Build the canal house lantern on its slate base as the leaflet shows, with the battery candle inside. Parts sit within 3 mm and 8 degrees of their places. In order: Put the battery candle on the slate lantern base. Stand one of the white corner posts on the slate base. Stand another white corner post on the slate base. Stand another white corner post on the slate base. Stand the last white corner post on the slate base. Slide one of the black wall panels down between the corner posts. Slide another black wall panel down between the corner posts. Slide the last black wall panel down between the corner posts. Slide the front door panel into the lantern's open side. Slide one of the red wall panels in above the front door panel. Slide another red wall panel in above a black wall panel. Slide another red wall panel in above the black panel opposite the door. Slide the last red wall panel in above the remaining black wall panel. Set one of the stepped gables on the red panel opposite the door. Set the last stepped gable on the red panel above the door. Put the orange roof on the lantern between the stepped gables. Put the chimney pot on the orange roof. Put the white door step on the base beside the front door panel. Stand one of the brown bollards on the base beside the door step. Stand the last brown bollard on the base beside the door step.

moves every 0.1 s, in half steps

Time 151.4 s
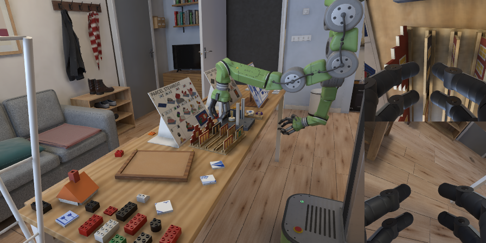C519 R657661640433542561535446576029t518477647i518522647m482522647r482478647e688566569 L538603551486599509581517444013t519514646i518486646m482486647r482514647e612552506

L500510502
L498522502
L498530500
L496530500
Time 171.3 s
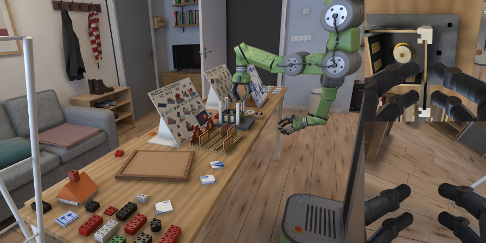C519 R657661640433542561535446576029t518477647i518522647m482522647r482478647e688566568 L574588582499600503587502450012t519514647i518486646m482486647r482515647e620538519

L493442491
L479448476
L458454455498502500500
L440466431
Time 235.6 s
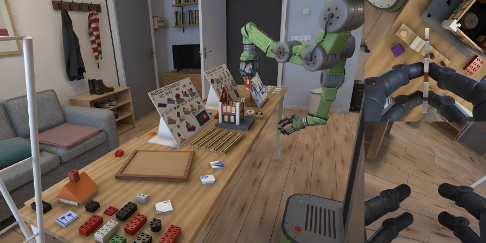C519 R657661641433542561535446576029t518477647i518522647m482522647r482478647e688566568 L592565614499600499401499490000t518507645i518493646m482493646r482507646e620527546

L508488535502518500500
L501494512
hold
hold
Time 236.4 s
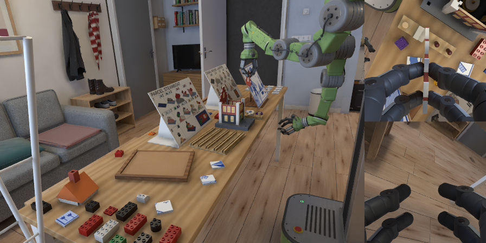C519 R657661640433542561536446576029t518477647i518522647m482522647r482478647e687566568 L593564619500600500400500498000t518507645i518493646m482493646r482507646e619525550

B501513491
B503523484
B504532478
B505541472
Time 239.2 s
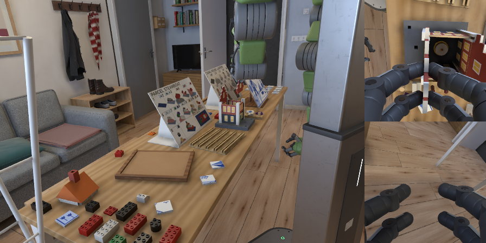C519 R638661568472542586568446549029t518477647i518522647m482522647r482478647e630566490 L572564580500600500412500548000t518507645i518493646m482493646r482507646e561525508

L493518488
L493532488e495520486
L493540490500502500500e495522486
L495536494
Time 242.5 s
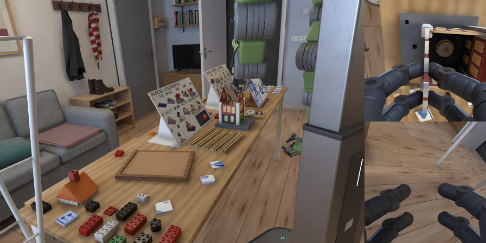C519 R639661568472542586568446549029t518477647i518522647m482522647r482478647e630566490 L574579583501600501412500547000t518507645i518493646m482493646r482507646e562531508

L499504496500500503500
L499504496
L500504497500502500500
hold
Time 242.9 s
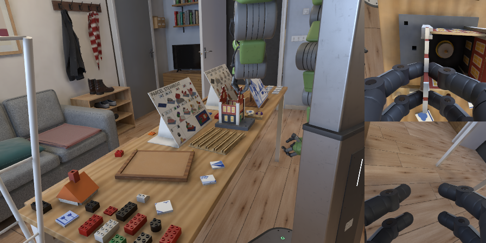C519 R639661568472542586568446549029t518477647i518522647m482522647r482478647e630566490 L574580583500600500412500547000t518507645i518493646m482493646r482507646e562532508

L498500497
hold
hold
hold
L500498497t500492497i500511495m500512495r500488495
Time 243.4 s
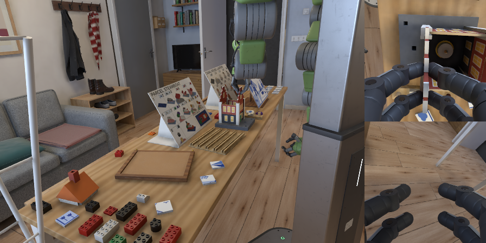C519 R639661568472542586568446549029t518477647i518522647m482522647r482478647e630566490 L574580583500600500412500547000t518507645i518493646m482493646r482507646e562532508

Lt500500501i500501500m500501500r500499500
Lt500501500i500499500m500499500r500501500
Lt500501499i500499499m500499499r500501499
Lt500502499i500498499m500498499r500502499
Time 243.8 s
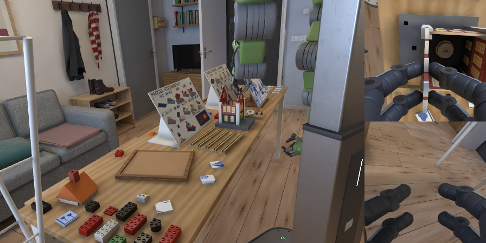C519 R639661568472542586568446549029t518477647i518522647m482522647r482478647e630566490 L574580583500600500412500547002t518510646i518491646m482491646r482509646e562532508

Lt500502499i500498499m500498499r500502499
Lt500507500i500492500m500493500r500508500
Lt500506501i500493501
Lm500495501
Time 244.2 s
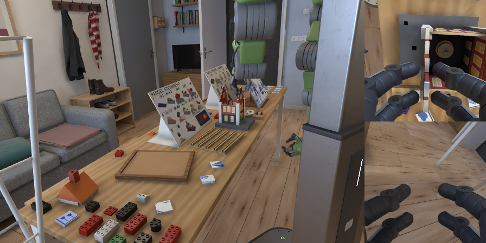C519 R639661568472542586568446549029t518477647i518522647m482522647r482478647e630566490 L574580583500600500412500547015t518516646i518485646m482485646r482516646e562532508

hold
L500490497
L500476497i500499500m500499500
L499460498
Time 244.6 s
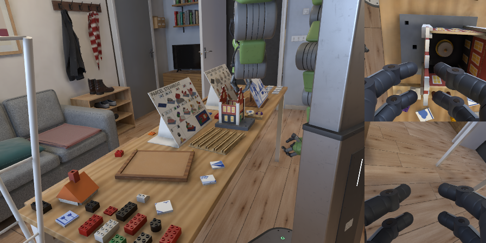C519 R639661568472542586568446549029t518477647i518522647m482522647r482478647e630566490 L574577583500600500412500547017t518517647i518483647m482483646r482517646e562531508

L498446497
L498440497500498500500
L496444501500496500500
L479454505501488502500t500506500i500494500m500494500r500506500
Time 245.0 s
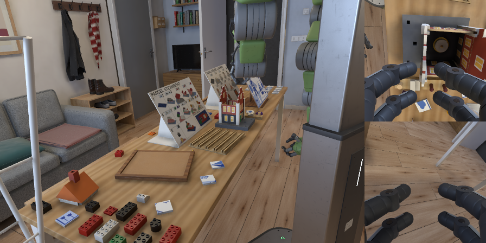C519 R639661568472542586568446549029t518477647i518522647m482522647r482478647e630566490 L573565584500600501411499545018t518517647i518483646m482483646r482517646e562524510

L453462514501472502500t500509500i500491500m500491500r500509500
L420464516501456502500
L390466509501444502500t500505500
L372470498502436503500e443482500
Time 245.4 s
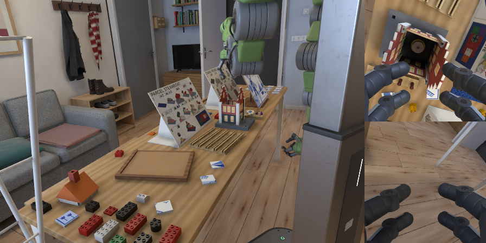C519 R639661568472542586568446549029t518477647i518522647m482522647r482478647e630566490 L555558587498600501401498512035t518526647i518474647m482474646r482526646e555517512

L366474487504432502500e440492492
L366478477504432502500
L368482468504432502500
L368486463505430504500
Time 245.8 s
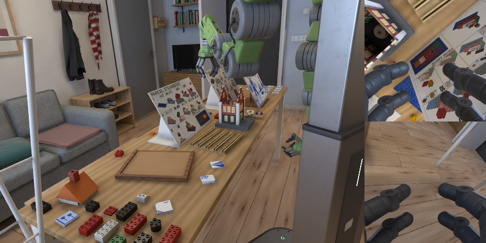C519 R638661568472542586568446549029t518477647i518522647m482522647r482478647e630566490 L525554582496600503408497461036t518526647i518474647m482474646r482526646e542514509

L369488457505428504500
L370490452504428502500
L372492448504428502500
L376494442507428502500e449502471
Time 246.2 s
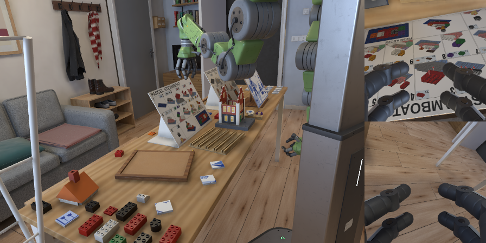C519 R638661568472542586568446549029t518477647i518522647m482522647r482478647e630566490 L497552572493600503442498419036t518526647i518474647m482474646r482526646e530512502

L378494438507428502500e449506468
L381496433507426502500
L382498428507426502500
L384500424508426501500
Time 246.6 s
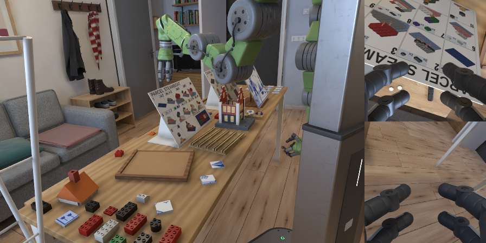C519 R638661568472542586568446548029t518477647i518522647m482522647r482478647e630566490 L471552558490599504493503400036t518526647i518474647m482474646r482526646e519513495

L388502421508426501500
L392502418510426503500e454516464
L396504413511426502500
L398506409511426502500
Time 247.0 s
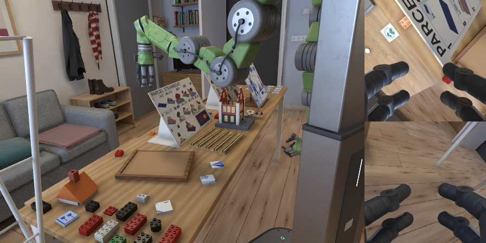C519 R638661568472542586568446549029t518477647i518522647m482522647r482478647e629567489 L447553540488599506547511412036t518526647i518474647m482474646r482526646e509514486

L400504405511426502500
L406508403510428500500
L411508399513428501500
L413512395513428501500
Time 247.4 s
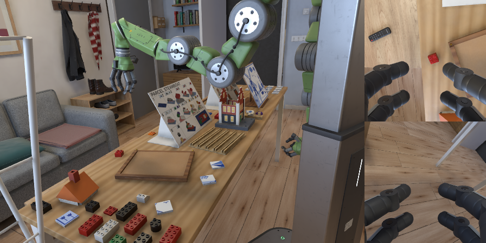C519 R638661568472542586568446548029t518477647i518522647m482522647r482478647e629567489 L427555518485599507586516451036t518526647i518474647m482474646r482526646e500514476

L418514392513430501500
L422516391513430501500
L427518387513430501500
L432522384513432501500
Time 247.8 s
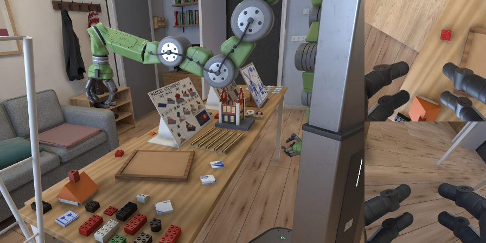C519 R638661568472542586568445548029t518477647i518522647m482522647r482478647e629567489 L409559494482598507598518503036t518526647i518474647m482474646r482526646e493513465

L438526382513432501500
L445532381514432499500
L450534381514434499500
L457540380514436499500
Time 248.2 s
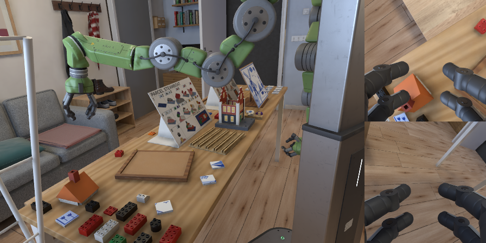C519 R638661568472542586568445548029t518477647i518522647m482522647r482478647e629567489 L397567469480598508584513552036t518526647i518474647m482474646r482526646e486514454

L464548380514438499500
L475560382514440499500
L487570388514440499500
L500578406512446499500
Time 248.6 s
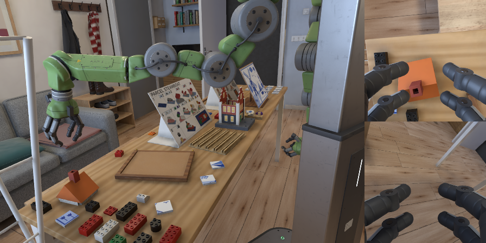C519 R638661568472542586568445548029t518477647i518522647m482522647r482478647e629567489 L392581444478597510553504585036t518526647i518474647m482474646r482526646e483517441

L512580432510456500500
L515568459507468500500
L511548482503484500500
L506526495
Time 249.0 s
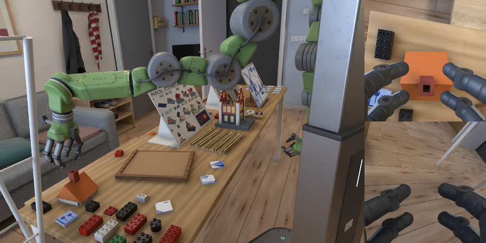C519 R638661568472542586568445548029t518477647i518522647m482522647r482478647e629567489 L393594436477597509535499594036t518526647i518474647m482474646r482526646e485524437

hold
hold
L503496500500500500500
hold
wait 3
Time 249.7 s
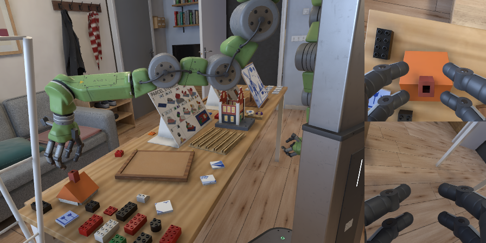C519 R638661568472542586568445548029t518477647i518522647m482522647r482478647e629567489 L393594436476597509535500594036t518526647i518474647m482474646r482526646e485525437

L504498502
hold
hold
hold
L504508499
